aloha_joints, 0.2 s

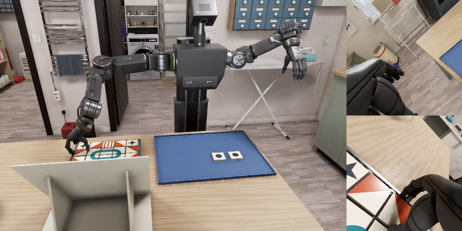R joints 98 76 -118 80 65 -74 102, 458 -592 891, 0 14 -99, 0 -99 -14, 50, tips 12 6 105, 20 67 105, 5 68 105, -8 36 47, -18 35 43. L joints 9 113 17 123 100 -69 41, 417 323 1187, 0 0 -100, -100 -1 0, 81, tips 13 10 103, 18 -89 104, 3 -90 105, -11 -90 102, -24 -88 86. Torso joints 717. Base. Camera 1355 -296 1475, -89 11 -44, 12 99 0
[0.163, 1.965, 0.302, 2.154, 1.752, -1.212, 0.711, 1.00, 0.013, 0.010, 0.103, 0.018, -0.089, 0.104, 0.003, -0.090, 0.105, -0.011, -0.090, 0.102, -0.024, -0.088, 0.086, 1.707, 1.331, -2.061, 1.395, 1.139, -1.288, 1.773, 0.62, 0.012, 0.006, 0.105, 0.020, 0.067, 0.105, 0.005, 0.068, 0.105, -0.008, 0.036, 0.047, -0.018, 0.035, 0.043, 0.717, 0.000, 0.000, 0.000]

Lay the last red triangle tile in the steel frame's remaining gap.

[0.167, 1.962, 0.300, 2.155, 1.752, -1.214, 0.710, 1.00, 0.013, 0.010, 0.103, 0.018, -0.089, 0.104, 0.003, -0.090, 0.105, -0.011, -0.090, 0.102, -0.024, -0.088, 0.086, 1.768, 1.367, -2.026, 1.434, 1.119, -1.327, 1.656, 0.77, 0.012, 0.000, 0.105, 0.020, 0.078, 0.105, 0.005, 0.077, 0.105, -0.008, 0.034, 0.049, -0.018, 0.034, 0.044, 0.717, 0.000, 0.000, 0.000]
